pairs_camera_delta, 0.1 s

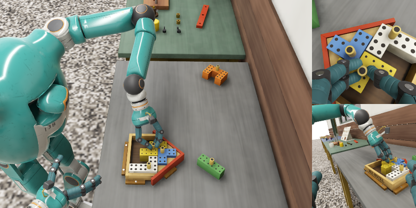R -242 204 1026, 51 -56 65, 86 41 -32, 126, tips 0 -75 146, 12 74 147, -12 74 147. L -13 147 1214, 27 91 31, -89 36 -29, 6, tips 0 11 145, 12 -11 146, -12 -12 146. Base. Camera 1033, 0 -70 -71

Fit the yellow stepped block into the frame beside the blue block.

R: position x=+0 y=+0 z=+0 | L: position x=+1 y=+0 z=+0 grip=+5 thumb thumb_x=+0 thumb_y=+3 thumb_z=+0 index index_x=+0 index_y=-3 index_z=+0 middle middle_x=+0 middle_y=-3 middle_z=+0 | base forward=+0 left=+0 turn_left=+0.0
